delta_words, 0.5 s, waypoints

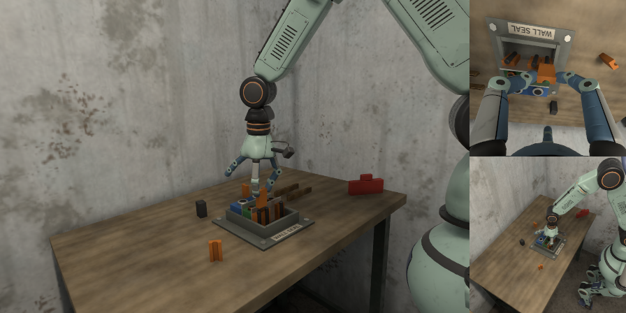R 47 263 712, -4 100 5, -96 -2 -29, 90, tips 0 -26 147, 18 11 148, -97 56 127. Base. Camera 397, -1 24 97, 100 6 0

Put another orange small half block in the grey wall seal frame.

R right 1 down 23 tipleft 1 close 15t500506498i494492497m500499500 B500500500
